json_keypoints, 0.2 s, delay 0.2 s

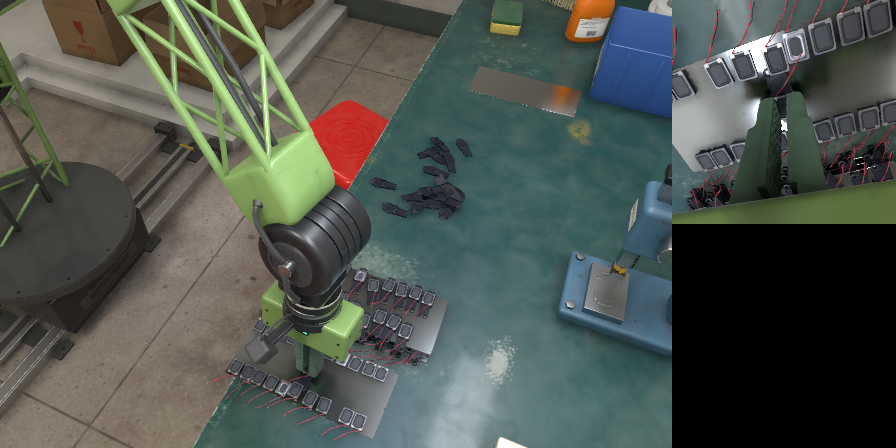R 988 -301 7, -1 -12 -99, -100 7 0, 7. Base. Camera 1158 -597 695, -27 59 -76, 91 41 0
{"arm": {"points": [988.5, -286.7, 126.5, 1001.3, -301.8, 7.4, 973.9, -299.9, 7.4]}, "base": [0.0, 0.0, 0.000]}

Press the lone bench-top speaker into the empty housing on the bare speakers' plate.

{"arm": {"points": [988.5, -295.5, 121.4, 1002.8, -299.9, 1.5, 974.1, -297.9, 1.5]}}
